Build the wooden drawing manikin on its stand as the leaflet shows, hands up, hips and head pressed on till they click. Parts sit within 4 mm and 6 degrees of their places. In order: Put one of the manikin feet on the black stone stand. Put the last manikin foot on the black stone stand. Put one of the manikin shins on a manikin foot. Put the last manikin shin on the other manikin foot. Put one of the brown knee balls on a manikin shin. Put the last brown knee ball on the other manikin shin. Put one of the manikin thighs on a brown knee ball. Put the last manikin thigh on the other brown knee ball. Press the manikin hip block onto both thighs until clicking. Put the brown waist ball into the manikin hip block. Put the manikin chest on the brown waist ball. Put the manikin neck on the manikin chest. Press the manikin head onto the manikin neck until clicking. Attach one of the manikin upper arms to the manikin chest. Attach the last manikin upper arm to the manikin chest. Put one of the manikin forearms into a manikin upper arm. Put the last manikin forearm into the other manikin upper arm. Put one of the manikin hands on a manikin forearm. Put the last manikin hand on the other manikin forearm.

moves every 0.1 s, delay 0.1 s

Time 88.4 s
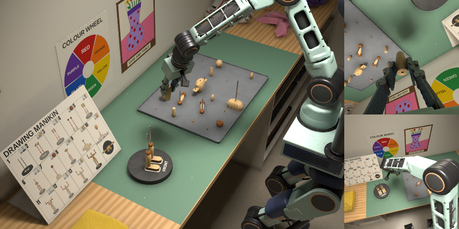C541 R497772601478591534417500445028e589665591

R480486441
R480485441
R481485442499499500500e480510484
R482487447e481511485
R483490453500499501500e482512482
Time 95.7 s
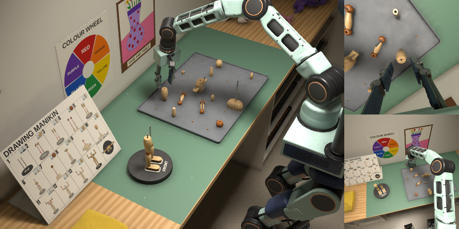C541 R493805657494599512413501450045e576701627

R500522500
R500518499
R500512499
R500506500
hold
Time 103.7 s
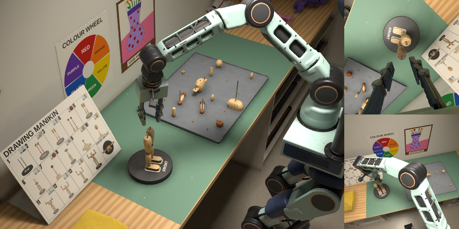C541 R484772564494599516406500465041e568679583

R539497537499495499500e536477523
R544504542498493499500
R547506543498492498508
R547506543498492498500
R546506543498491498500
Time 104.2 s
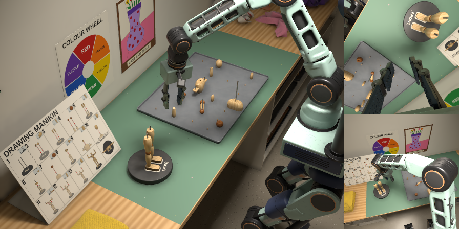C541 R505770584494599513411500455043e588666593

R547506544498490498500
R546506543498490498500e535489506
R546506543498490498500e532492505
R547507544498489497500e529493503
R547507544499489497500e526495502
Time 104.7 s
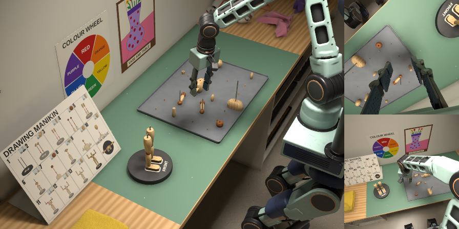C541 R530773609494600508421500439049e610658596

R547506544499489498500
R547506543498489498500
R546506542499490497500
R542507539499491497500
R537509534499492498500
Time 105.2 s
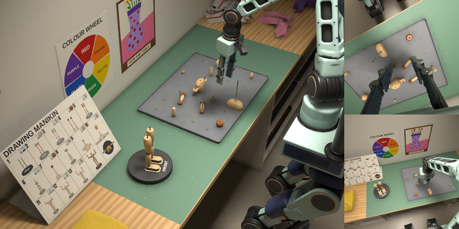C541 R556777633496600503435500424049e622657598

R528520527500493498500
R520534519500494498500
R511545510500494498500e497518538
R504549504500494499500
R500546500500495499500
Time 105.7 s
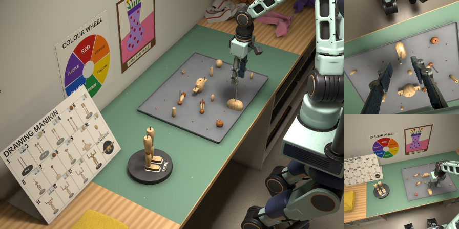C541 R570791646499600501446500416049e625662612

R499538499500496499500
R499529499
R500520500501499500500
R500510500
R500502500
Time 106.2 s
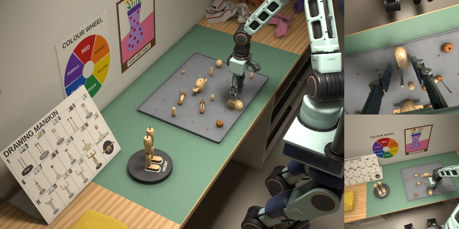C541 R570811647501600500451500413049e618671624

hold
hold
R499509500
R499517500
R499521500
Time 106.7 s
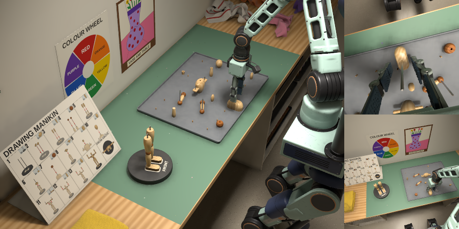C541 R570813647500600501451501413049e617672625

R500519500
R500515500
R500510500
R500505500
R500502500
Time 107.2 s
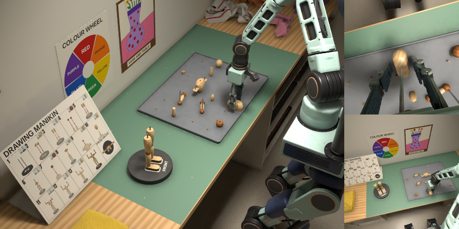C541 R569822647500600501451501413049e612677630

hold
R500500500500500500460
R500500500500500500460
R500500500500500500460
R500500500500500500462
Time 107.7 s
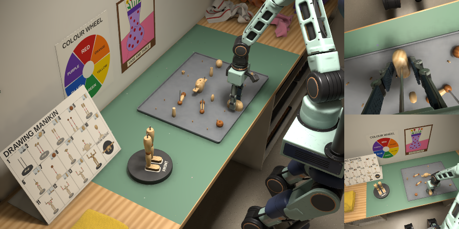C541 R569823647500600501451501413038e612677630

hold
hold
hold
hold
R500490500
R499480499
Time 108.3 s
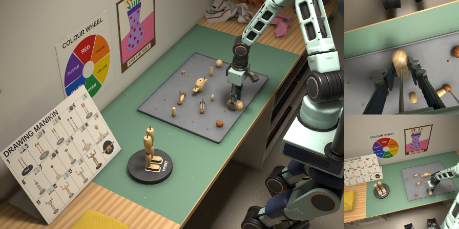C541 R569822647501600501451501413033e612677630

R497469496500503500500e515484486
R491462492500506500500
R480459481499509500500
R470463470499511499500
R462469463500513499500
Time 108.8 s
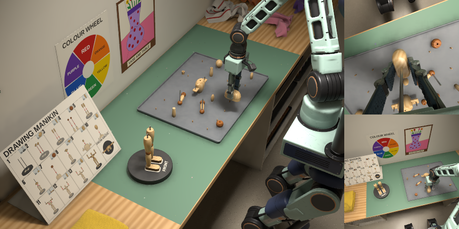C541 R563803640500600501442501419033e617668620

R458475459500515500500
R457479458499517501500
R456480458499518501500e481498484
R456480458499518500500e480500486
R456481458499519500500e479501486
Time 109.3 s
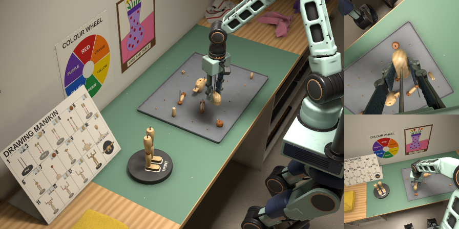C541 R541790618501600501420501440033e607663606

R456481458500520501500e478502485
R457480458500520501500e477504486
R457480458499519500500
R456480458499519501500
R457481458500519501500
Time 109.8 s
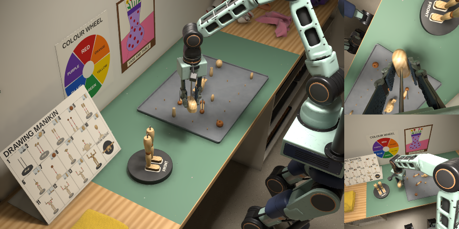C541 R517779594501600500404501473033e594665598

R457480457500518501500
R457480459500517501500
R457481460500515501500
R461483462500513500500e471519485
R465486466500511500500
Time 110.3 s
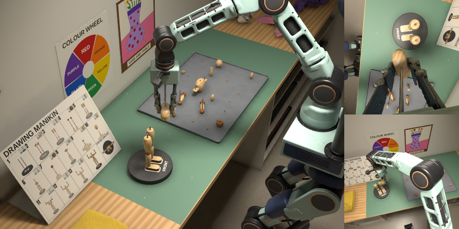C541 R494768570501600500400501505033e578671587

R471492472500508501500
R477499477500505501500
R486507486500504501500
R493512495
R498508499499501501500
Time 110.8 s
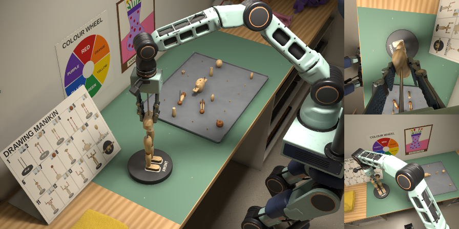C541 R482767558501600501402501518033e565681580

hold
hold
hold
R500502500
R500505500
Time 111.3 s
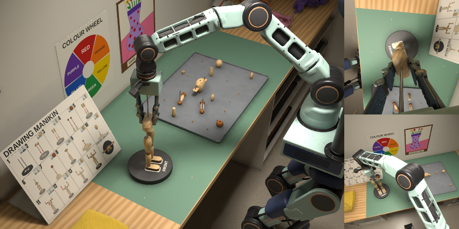C541 R482769558500600500402500518033e565682580

R501506500501500500500
R501505500
R500505500
R500506501
R500506501
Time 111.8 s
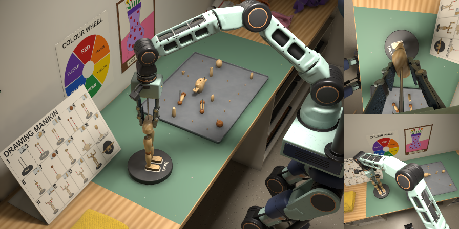C541 R482772558500600501402500518033e565682579

R500505500
R500505500
R500505500
R500505500
R500505500
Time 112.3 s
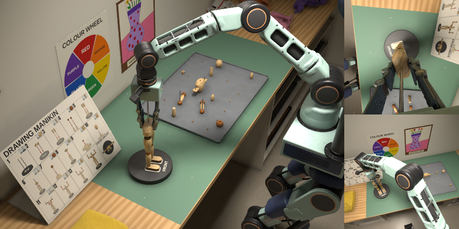C541 R482775558500600501402500518033e564683580

hold
hold
hold
R500501500501499499500
R500503500
R500505500
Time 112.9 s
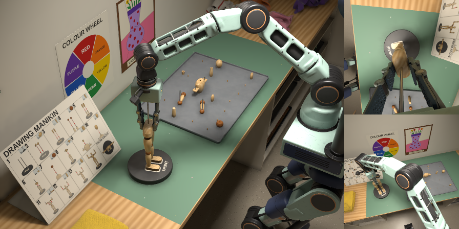C541 R482776558501600501402500518033e563684579

R500505501
R500505500501500500500
R500506500
R500506500
R500506501
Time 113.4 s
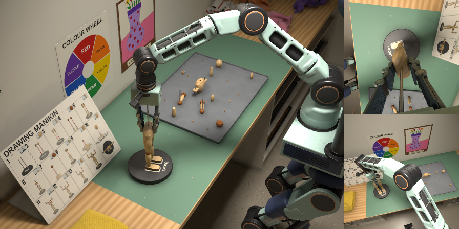C541 R482779558501600503402501517033e562685579

R500508501
R500511501
R500513501
R500515501
R500516501
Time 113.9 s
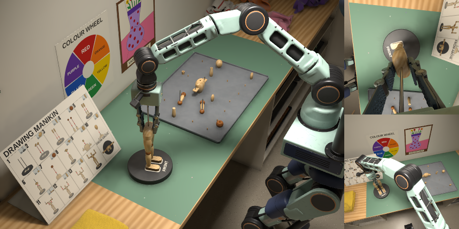C541 R482779558500600502402500517033e562685579

R500519501
R499502500500500499500
hold
hold
hold
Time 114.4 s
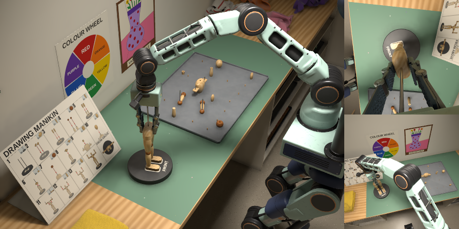C541 R482780558501600502402501517033e562685579

hold
hold
R500498501
hold
R500497500
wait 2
R500498500500500499513
R500499500
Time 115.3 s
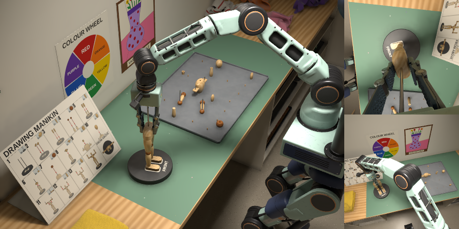C541 R482780558501600502402500517033e562684579

hold
hold
hold
R501501500
hold
hold
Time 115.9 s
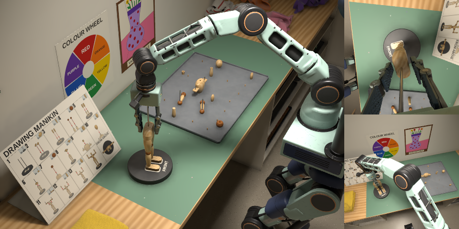C541 R482779558502600502402501517046e562685579

hold
R499492492
R497484484
R499480480
R503481481
R516486487500499500500
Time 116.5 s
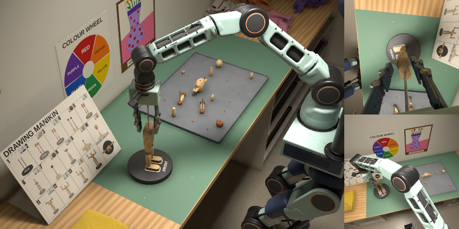C541 R482773551502600502402501517046e562684576

R531494496500498500500
R542500504500497501500
R548505511500496500500
R549513521499494499500e534475515
R547521532499493499500e531480518
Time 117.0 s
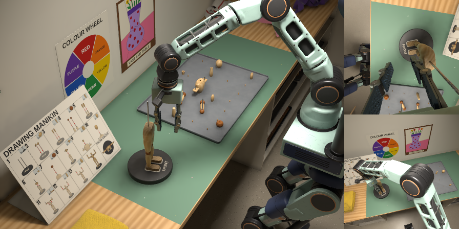C541 R501772552500600503401500511046e576671577

R542526539499492500500e526486517
R538528541500492500500e521490516
R536530544500492499500e516494516
R534530545500491499500e512498517
R533530545500491499500
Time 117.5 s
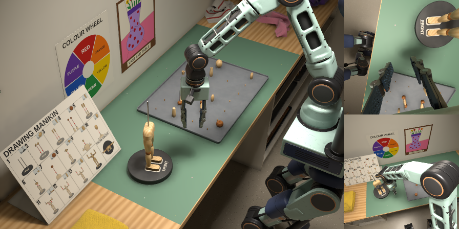C541 R523787575500600501400500496046e590663586

R532530545500492500500
R532530545500492500500
R532530545500493500500
R530529542500494500500
R527526538500495499500
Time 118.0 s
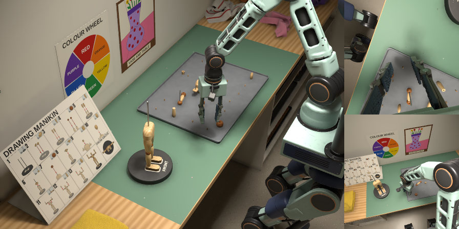C541 R540804600500600500402500481046e594664598

R523521532500496499500e503509523
R519518527501497500500
R515514521501498500500
R510509514
R505505508
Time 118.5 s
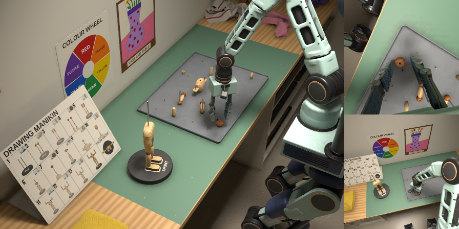C541 R550814615500600500403500475046e595669609

hold
R500500500500499500500
hold
R500499500500500500500
R500501499
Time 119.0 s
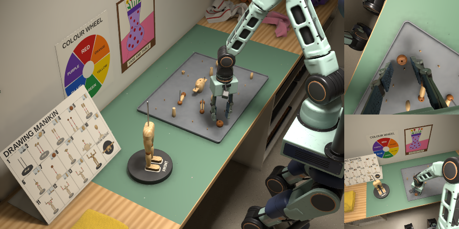C541 R551815617500600500403500474046e595670610

R500508500
R500515501
R500518501
R500517500
R500514500
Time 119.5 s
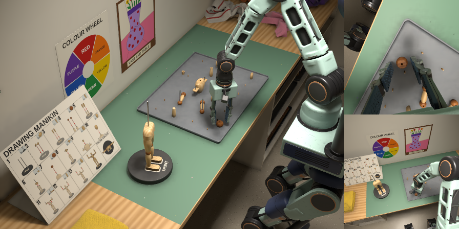C541 R551822617500600500403500474046e591673612

R499510500
R500505500
R500501500
hold
R500500500500500500460
R500500500500500500460
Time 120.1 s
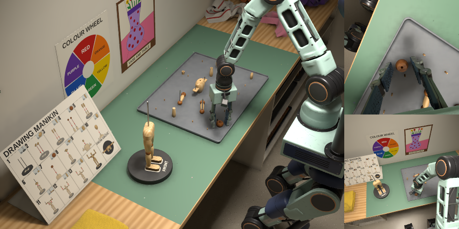C541 R551825617500600500403500474046e588675612

R500500500500500500460
R500500500500500500461
hold
hold
hold
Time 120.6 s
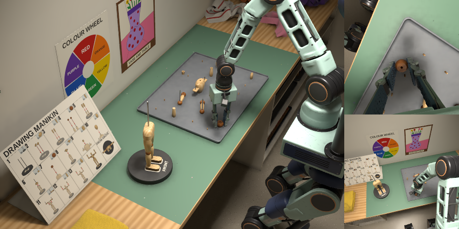C541 R551825617500600500403500474029e588676612

hold
R500492500
R500482500
R498471498
R495463496500501500500
R490456492500502499500e525479484
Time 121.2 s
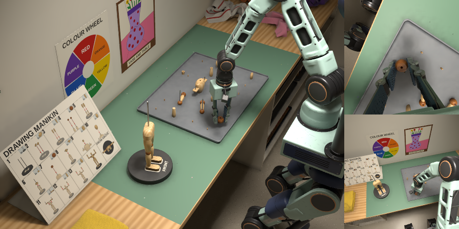C541 R551818617500600501403500474029e593671610

R484452486500502499500e523481481
R477452481499502500500
R471453477499502500500
R467457474499502500500
R464460471500503500500
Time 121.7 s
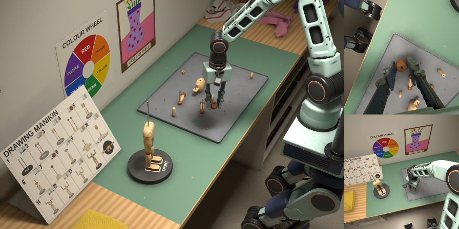C541 R541792608500600501403500478029e604661599

R463462469500503500500
R462464469499503500500
R462465469499503500500
R462466469500503500500
R461466469500503500500
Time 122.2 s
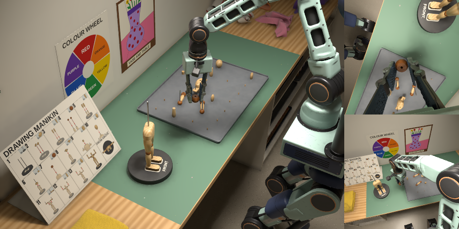C541 R521771591500600501401500483029e599660591

R462466470500503500500e478509498
R462465470499503501500
R462465470499503501500
R462466470500502500500
R464469471500502500500
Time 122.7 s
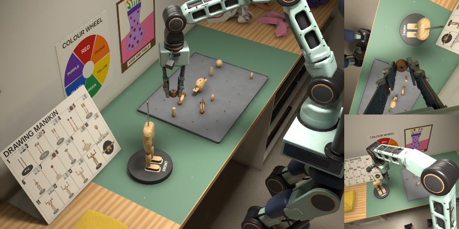C541 R501751574500600500401500489029e587665588

R468472474
R472477478500501501500
R476485482
R480493485500501501500
R487504491
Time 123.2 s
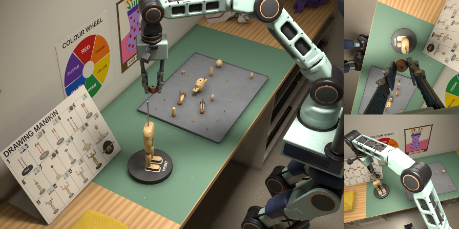C541 R485737560500600500400500491029e571676580

R494511496
hold
R500502500
hold
hold
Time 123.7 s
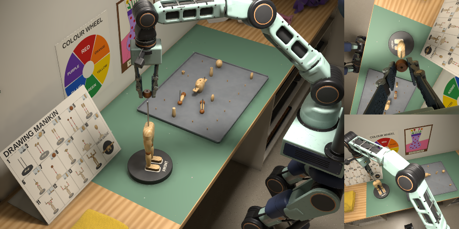C541 R482739558499600500400499492029e567679578

hold
R500502500
R500505500
R500506501
R500506500501500499500
R500505500
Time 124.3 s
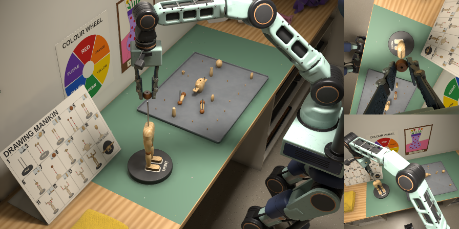C541 R482741558499600500400499492029e567679578

R499506500
R500506501
R500506500
R500505500
R500505500
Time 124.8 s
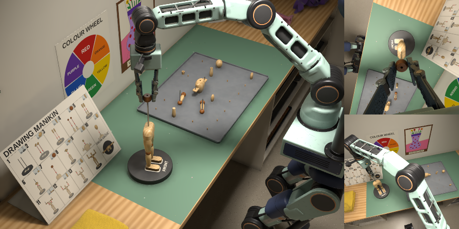C541 R482744558500600501400500492029e567679578

R500505500
R500505500
hold
R500501500
hold
